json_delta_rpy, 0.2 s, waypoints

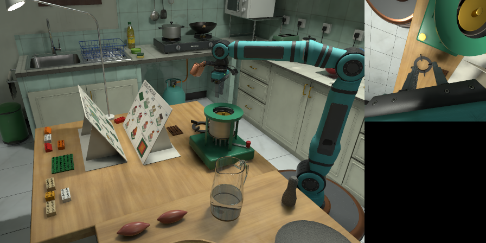R 237 -481 253, 0 1 -100, 98 18 1, 36. Base. Camera 1370 300 811, -65 -60 -47, -68 74 1

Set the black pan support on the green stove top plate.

{"arm": {"position": {"x": -20.0, "y": -45.3, "z": -60.4}, "rotation": {"roll": -0.2, "pitch": 0.4, "yaw": -2.5}}, "base": {"forward": 0.2, "left": 0.3, "turn_left": 0.0}}
